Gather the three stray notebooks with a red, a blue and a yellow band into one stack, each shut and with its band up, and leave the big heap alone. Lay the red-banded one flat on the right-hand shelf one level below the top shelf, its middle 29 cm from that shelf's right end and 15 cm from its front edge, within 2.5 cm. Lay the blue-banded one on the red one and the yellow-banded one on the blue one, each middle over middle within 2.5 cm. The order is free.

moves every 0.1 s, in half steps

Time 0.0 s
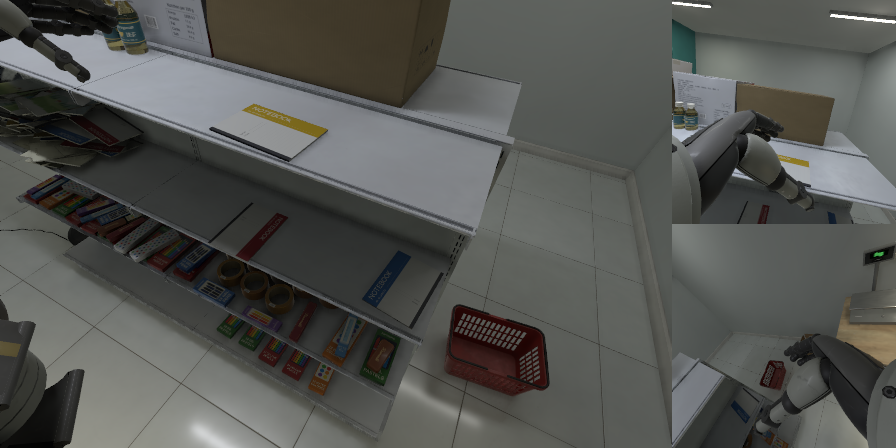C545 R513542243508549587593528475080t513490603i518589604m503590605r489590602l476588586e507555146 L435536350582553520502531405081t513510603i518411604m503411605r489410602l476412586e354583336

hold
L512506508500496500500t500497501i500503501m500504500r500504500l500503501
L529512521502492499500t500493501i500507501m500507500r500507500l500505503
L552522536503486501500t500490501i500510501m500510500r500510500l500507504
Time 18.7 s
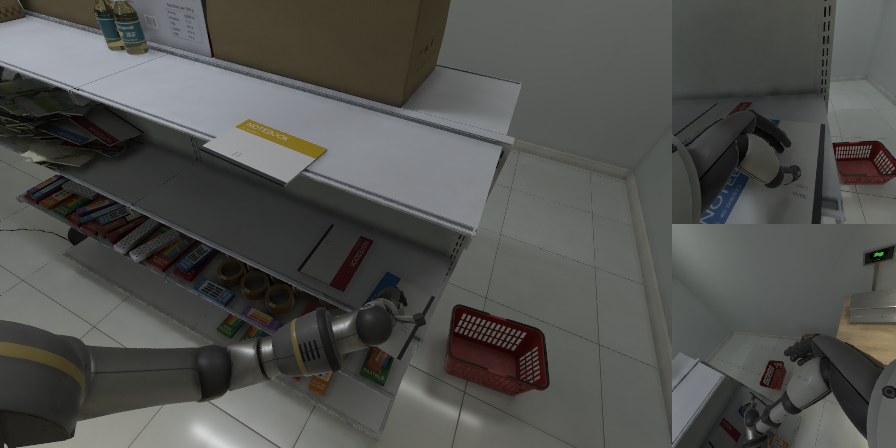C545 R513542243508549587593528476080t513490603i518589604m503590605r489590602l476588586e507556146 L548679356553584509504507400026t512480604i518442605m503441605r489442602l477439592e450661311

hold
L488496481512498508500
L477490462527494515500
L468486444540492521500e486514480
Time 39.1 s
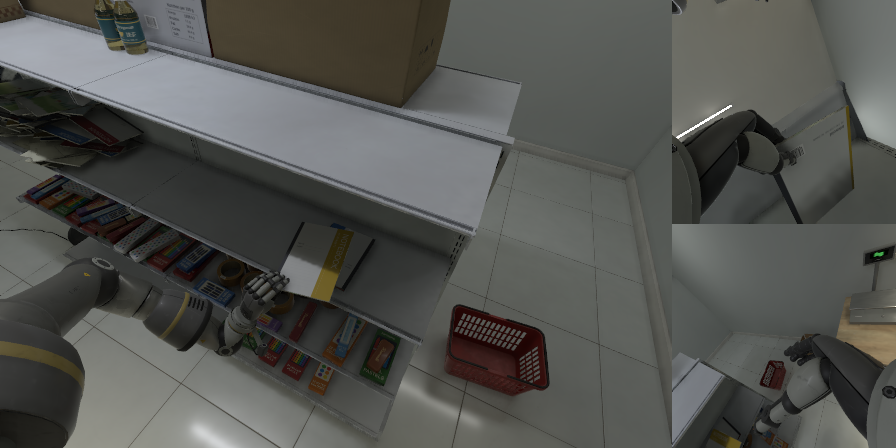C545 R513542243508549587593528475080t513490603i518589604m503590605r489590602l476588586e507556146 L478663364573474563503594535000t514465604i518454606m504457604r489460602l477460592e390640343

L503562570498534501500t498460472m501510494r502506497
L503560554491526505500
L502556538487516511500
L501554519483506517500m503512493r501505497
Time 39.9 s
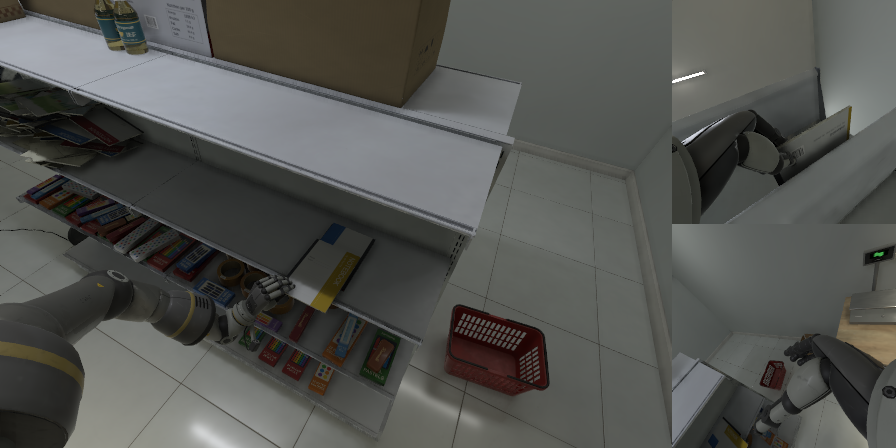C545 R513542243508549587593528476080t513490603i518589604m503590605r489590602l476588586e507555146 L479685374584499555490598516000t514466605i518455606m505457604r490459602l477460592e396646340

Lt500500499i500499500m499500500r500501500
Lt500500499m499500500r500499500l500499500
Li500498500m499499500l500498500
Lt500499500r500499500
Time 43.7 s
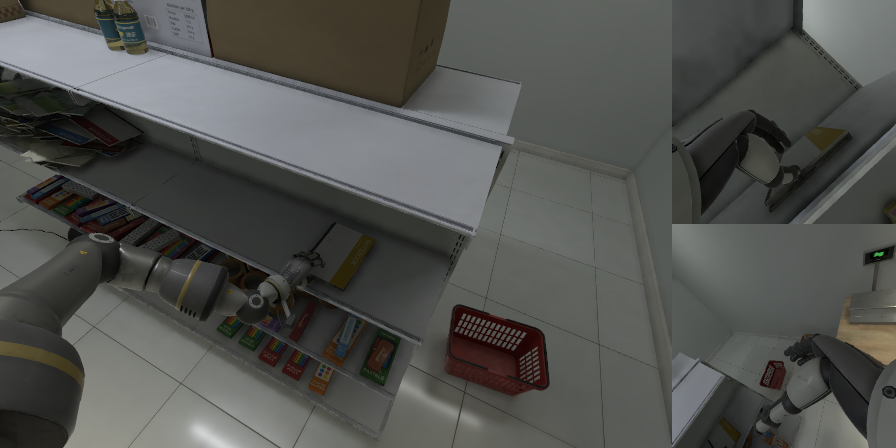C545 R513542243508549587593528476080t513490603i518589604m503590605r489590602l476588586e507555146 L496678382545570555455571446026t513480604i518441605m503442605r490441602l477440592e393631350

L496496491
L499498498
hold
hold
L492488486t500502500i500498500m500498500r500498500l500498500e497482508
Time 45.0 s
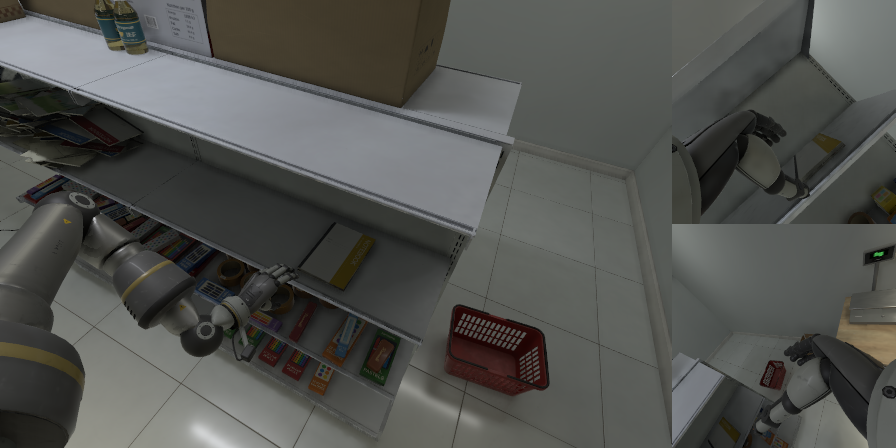C545 R513542243508549587593528475080t513490603i518589604m503590605r489590602l476588586e507556146 L479665358545571554455570446066t512500604i518421606m503421606r490421603l477422591e388610356

L475488469t500508499i500492499m500491500r500492500l499493496
L488494485r500494499l500495497
hold
L500500500
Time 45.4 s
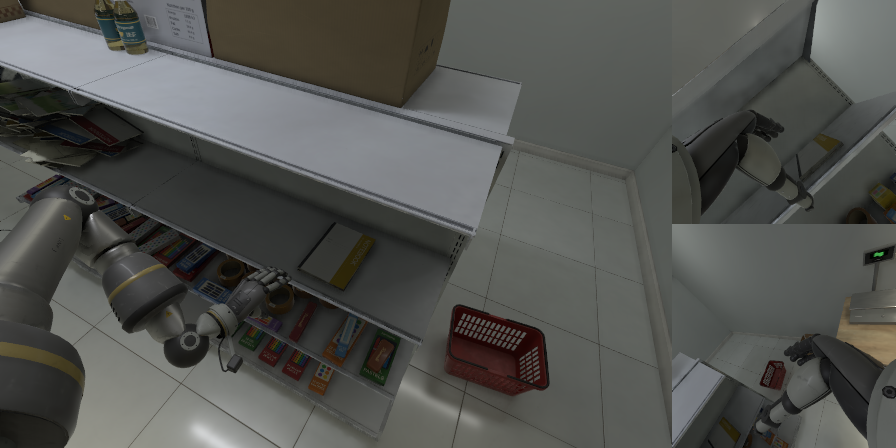C545 R513542243508549587593528476080t513490603i518589604m503590605r489590602l476588586e507556146 L474663353545571554455570445081t512510603i518412605m503411606r490410602l477412586e388608357

hold
hold
hold
hold
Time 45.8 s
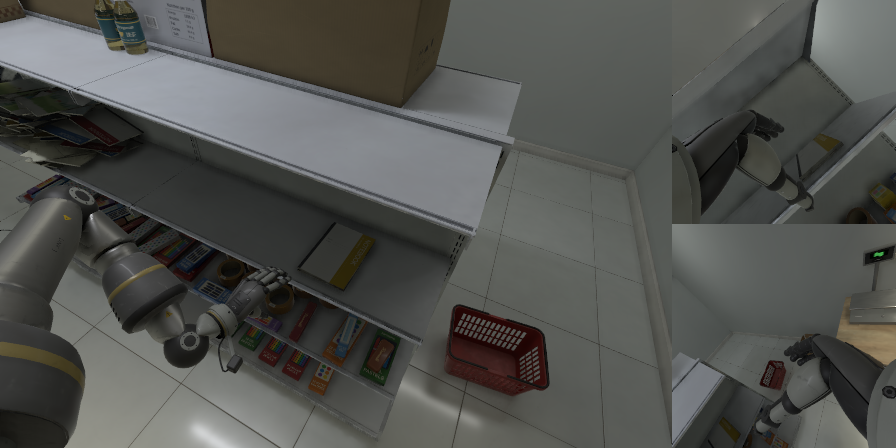C545 R513542243508549587593528476080t513490603i518589604m503590605r489590602l476588586e507556146 L474662352545571554455570445081t512510603i518412605m503411606r490410602l477412585e388609357

hold
hold
hold
hold
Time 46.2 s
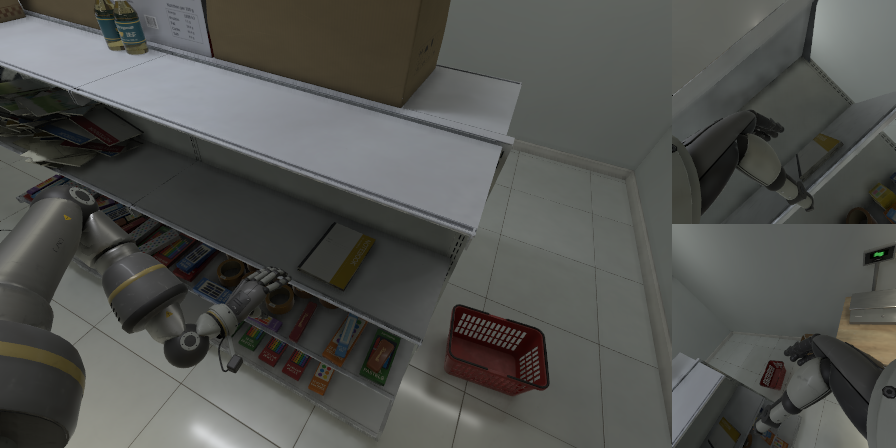C545 R513542243508549587593528476080t513490603i518589604m503590605r489590602l476588586e507556146 L474663353545571554455570445081t512510603i518412605m503411606r490410602l477412585e388609357

done
